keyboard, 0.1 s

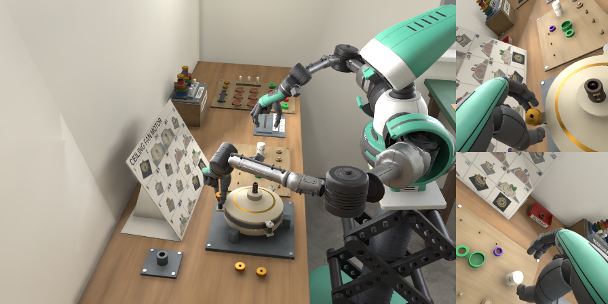R 168 775 1482, 0 100 -1, -100 0 10, 51, tips 15 14 124, 23 80 125, 6 80 125, -10 40 66, -22 39 60. L 5 825 1104, 1 100 -2, 19 -2 -98, 35, tips 14 -21 125, 24 -71 126, 6 -71 125, -10 -42 58, -22 -40 53. Base. Camera 926, 2 52 85, 100 -3 0

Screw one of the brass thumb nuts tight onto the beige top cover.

R> x1 L> q9 ring 0 -1 1 little 0 -1 1
